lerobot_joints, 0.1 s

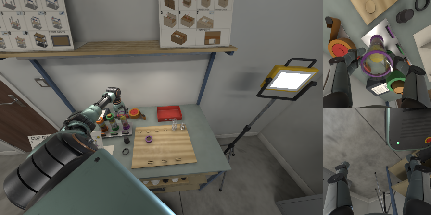R joints -25 3 45 1 -12 -87, 74 -278 625, 14 -4 -99, 5 100 -4, 126, tips 0 -75 146, 12 74 147, -12 74 147. L joints 14 56 61 53 -87 -20, 420 653 1026, 0 0 -100, -100 -6 0, 52, tips 0 35 145, 12 -34 147, -12 -34 147. Torso joints 915. Base. Head 35 43. Camera 119 49 1682, 60 42 -69, 57 -82 0
{"right_j1.pos": -25.3, "right_j2.pos": 3.1, "right_j3.pos": 45.4, "right_j4.pos": 1.1, "right_j5.pos": -12.1, "right_j6.pos": -87.1, "right_grip.pos": 100, "right_thumb_x.pos": 0.0, "right_thumb_y.pos": -74.9, "right_thumb_z.pos": 145.6, "right_index_x.pos": 11.5, "right_index_y.pos": 73.7, "right_index_z.pos": 146.7, "right_middle_x.pos": -11.5, "right_middle_y.pos": 73.7, "right_middle_z.pos": 146.7, "left_j1.pos": 13.8, "left_j2.pos": 55.9, "left_j3.pos": 60.9, "left_j4.pos": 53.5, "left_j5.pos": -86.8, "left_j6.pos": -20.4, "left_grip.pos": 42, "left_thumb_x.pos": 0.0, "left_thumb_y.pos": 35.3, "left_thumb_z.pos": 145.2, "left_index_x.pos": 11.5, "left_index_y.pos": -34.1, "left_index_z.pos": 146.7, "left_middle_x.pos": -11.5, "left_middle_y.pos": -34.5, "left_middle_z.pos": 146.8, "t1.pos": 915.3, "forward.pos": 0.0, "left.pos": 0.0, "turn_left.pos": 0.0, "pan.pos": 35.1, "tilt.pos": 43.3}

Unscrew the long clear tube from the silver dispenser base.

{"right_j1.pos": -25.3, "right_j2.pos": 3.1, "right_j3.pos": 45.4, "right_j4.pos": 1.1, "right_j5.pos": -12.1, "right_j6.pos": -87.1, "right_grip.pos": 100, "right_thumb_x.pos": 0.0, "right_thumb_y.pos": -74.9, "right_thumb_z.pos": 145.6, "right_index_x.pos": 11.5, "right_index_y.pos": 73.6, "right_index_z.pos": 146.8, "right_middle_x.pos": -11.5, "right_middle_y.pos": 73.6, "right_middle_z.pos": 146.8, "left_j1.pos": 13.5, "left_j2.pos": 56.0, "left_j3.pos": 61.0, "left_j4.pos": 53.7, "left_j5.pos": -86.6, "left_j6.pos": -48.9, "left_grip.pos": 42, "left_thumb_x.pos": 0.0, "left_thumb_y.pos": 34.9, "left_thumb_z.pos": 145.2, "left_index_x.pos": 11.5, "left_index_y.pos": -34.4, "left_index_z.pos": 146.7, "left_middle_x.pos": -11.5, "left_middle_y.pos": -34.8, "left_middle_z.pos": 146.9, "t1.pos": 915.3, "forward.pos": 0.0, "left.pos": 0.0, "turn_left.pos": 0.0, "pan.pos": 35.0, "tilt.pos": 43.3}
